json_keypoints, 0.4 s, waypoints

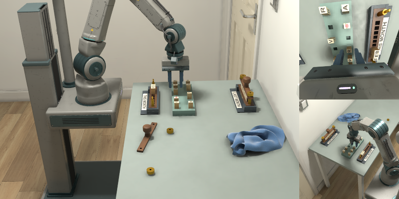R 433 -83 855, 0 0 -100, -100 -1 0, 34. Camera 405 -1619 1594, -5 88 -47, 100 3 -4
{"arm": {"points": [433.1, -83.6, 975.1, 460.3, -83.0, 855.2, 406.4, -83.7, 855.1]}}

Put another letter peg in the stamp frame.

{"arm": {"points": [432.8, -84.0, 950.7, 459.9, -83.7, 830.8, 406.0, -83.9, 830.7]}}
